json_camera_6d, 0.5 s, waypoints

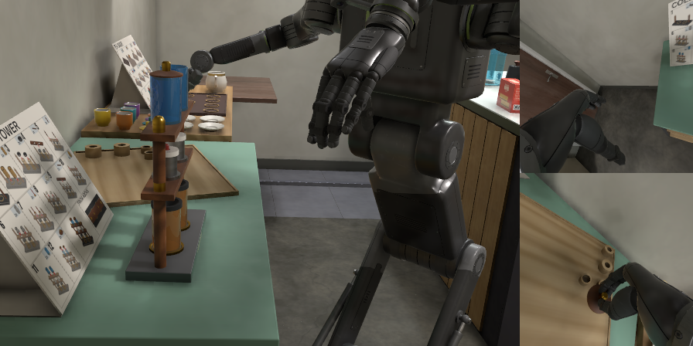R -283 -147 1750, -5 95 32, -99 0 -14, 8, tips 15 34 124, 24 57 126, 6 56 125, -10 41 58, -22 41 53. L 114 -60 776, -5 95 31, 69 -20 70, 96, tips 15 12 123, 21 -106 124, 4 -106 125, -13 -107 122, -28 -104 102. Base. Camera 528, 4 -95 -31
{"right": {"position": [-0.283, -0.147, 1.750], "rotation": [0.134, 0.322, -0.937, -0.990, -0.004, -0.142], "gripper": 0.008, "thumb": [0.015, 0.034, 0.124], "index": [0.024, 0.057, 0.126], "middle": [0.006, 0.056, 0.125], "ring": [-0.010, 0.041, 0.058], "little": [-0.022, 0.041, 0.053]}, "left": {"position": [0.114, -0.060, 0.776], "rotation": [-0.723, -0.248, 0.645, 0.689, -0.197, 0.697], "gripper": 0.096, "thumb": [0.015, 0.012, 0.123], "index": [0.021, -0.106, 0.124], "middle": [0.004, -0.106, 0.125], "ring": [-0.013, -0.107, 0.122], "little": [-0.028, -0.104, 0.102]}, "base": [0.000, 0.000, 0.000]}

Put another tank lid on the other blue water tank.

{"right": {"position": [-0.270, -0.173, 1.674], "rotation": [0.223, 0.315, -0.922, -0.974, 0.029, -0.225], "gripper": 0.000, "thumb": [0.016, 0.044, 0.121], "index": [0.022, 0.052, 0.124], "middle": [0.006, 0.051, 0.122], "ring": [-0.010, 0.042, 0.056], "little": [-0.021, 0.042, 0.051]}, "left": {"position": [0.114, -0.060, 0.776], "rotation": [-0.723, -0.248, 0.645, 0.690, -0.199, 0.696], "gripper": 0.096, "thumb": [0.015, 0.012, 0.123], "index": [0.021, -0.106, 0.124], "middle": [0.004, -0.106, 0.125], "ring": [-0.013, -0.107, 0.122], "little": [-0.028, -0.104, 0.102]}, "base": [0.000, 0.000, 0.000]}
